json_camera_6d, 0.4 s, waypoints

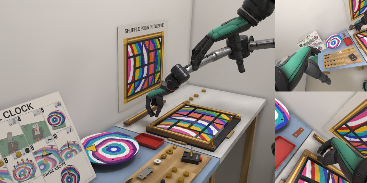R 73 98 1309, -1 95 32, -83 -18 52, 5, tips 15 37 124, 24 57 125, 6 57 125, -10 40 66, -22 40 60. L 215 -66 801, -1 95 32, 96 10 -26, 96, tips 15 12 123, 21 -106 124, 4 -106 125, -13 -107 122, -28 -104 102. Base. Camera 574, 1 -95 -32
{"right": {"position": [0.073, 0.098, 1.309], "rotation": [-0.554, 0.259, -0.791, -0.833, -0.184, 0.522], "gripper": 0.005, "thumb": [0.015, 0.037, 0.124], "index": [0.024, 0.057, 0.125], "middle": [0.006, 0.057, 0.125], "ring": [-0.010, 0.040, 0.066], "little": [-0.022, 0.040, 0.060]}, "left": {"position": [0.215, -0.066, 0.801], "rotation": [0.282, -0.299, 0.911, 0.959, 0.100, -0.264], "gripper": 0.096, "thumb": [0.015, 0.012, 0.123], "index": [0.021, -0.106, 0.124], "middle": [0.004, -0.106, 0.125], "ring": [-0.013, -0.107, 0.122], "little": [-0.028, -0.104, 0.102]}, "base": [0.000, 0.000, 0.000]}

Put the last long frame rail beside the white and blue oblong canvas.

{"right": {"position": [0.057, 0.065, 1.454], "rotation": [-0.548, 0.262, -0.794, -0.836, -0.183, 0.517], "gripper": 0.049, "thumb": [0.015, 0.014, 0.124], "index": [0.024, 0.079, 0.125], "middle": [0.006, 0.079, 0.125], "ring": [-0.010, 0.040, 0.065], "little": [-0.021, 0.040, 0.060]}, "left": {"position": [0.215, -0.067, 0.801], "rotation": [0.282, -0.299, 0.912, 0.959, 0.101, -0.264], "gripper": 0.096, "thumb": [0.015, 0.012, 0.123], "index": [0.021, -0.106, 0.124], "middle": [0.004, -0.106, 0.125], "ring": [-0.013, -0.107, 0.122], "little": [-0.028, -0.104, 0.102]}, "base": [0.000, 0.000, 0.000]}
